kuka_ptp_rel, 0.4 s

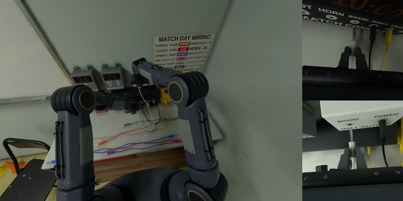R joints -31 48 -15 63 -15 53 27, 655 -27 247, 42 6 -90, 0 -100 -7, 13. L joints -20 54 -7 91 -21 14 36, 596 15 57, 42 -25 -87, 0 -96 28, 13. Torso joints 571. Base. Camera 53 -13 726, 68 -11 -72, -16 -99 0

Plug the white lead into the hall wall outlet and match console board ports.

R: PTP_REL {A1 1.64, A2 2.79, A3 0.73, A4 -5.20, A5 0.49, A6 1.56, A7 -1.85}
R: GRIP(0.0)
L: PTP_REL {A1 2.04, A2 1.70, A3 1.79, A4 -4.55, A5 0.13, A6 2.69, A7 -1.68}
L: GRIP(0.2)
